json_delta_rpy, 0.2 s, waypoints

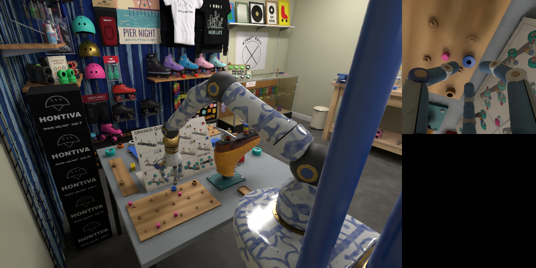R 578 171 832, 0 1 -100, 99 -14 0, 37, tips 0 -26 147, 23 13 147, -23 13 146. Base. Camera -185 500 1424, 77 -49 -40, -53 -85 0

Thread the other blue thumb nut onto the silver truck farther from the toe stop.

{"arm": {"position": {"x": -0.2, "y": -0.4, "z": -0.5}, "rotation": {"roll": -0.1, "pitch": 0.1, "yaw": 0.0}, "index": {"index_x": -0.1, "index_y": 0.0, "index_z": 0.0}, "middle": {"middle_x": 0.5, "middle_y": -0.2, "middle_z": 0.6}}}
